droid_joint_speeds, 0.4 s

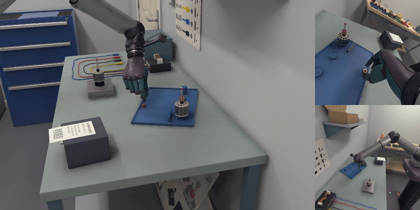R joints -9 64 4 62 -39 78 150, 642 -8 49, 15 -9 -98, -47 -88 1, 11, tips 15 28 125, 15 66 125, 6 44 74, -10 40 66, -22 39 59. Torso joints 766. Base. Camera 386 -955 469, 27 86 -42, 95 -32 -4

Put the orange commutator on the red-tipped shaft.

[-0.01, 0.03, -0.02, 0.08, 0.00, -0.09, 0.06, 0.88, 0.000, 0.000, 0.000, 0.000, 0.000, 0.000, 0.000, 0.000, 0.000, 0.000, 0.000, 0.000, 0.000, 0.000, 0.000, 0.000, 0.000, 0.000, 0.000]
